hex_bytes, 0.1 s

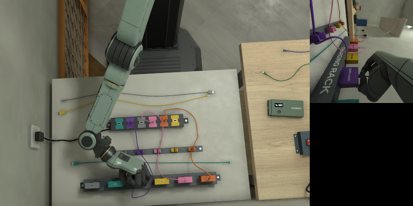R -57 1314 -58, 23 50 -84, 94 -35 5, 0, tips 18 50 126, 25 66 131, 8 54 75, -14 52 68. Base. Camera 2269, 0 98 20, 100 0 0

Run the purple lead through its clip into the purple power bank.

800800800800800800FFF800800800800800800800800800800800800800800800
